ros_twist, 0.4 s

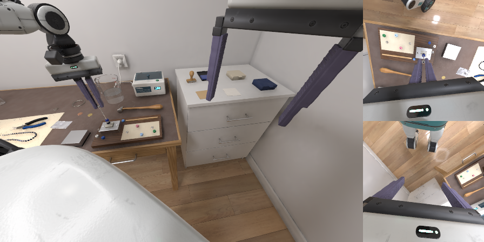R 369 51 309, 0 0 -100, 0 100 0, 128. L 283 541 164, 0 0 -100, -87 50 0, 11. Camera 138 46 450, 60 40 -69, 55 -83 0

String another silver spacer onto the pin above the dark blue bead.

right_twist: {linear: {x: 0.000, y: 0.000, z: 0.000}, angular: {x: 0.00, y: 0.00, z: 0.00}}
right_gripper: {position: 0.128}
left_twist: {linear: {x: 0.001, y: -0.001, z: -0.021}, angular: {x: 0.00, y: 0.00, z: 0.00}}
left_gripper: {position: 0.007}
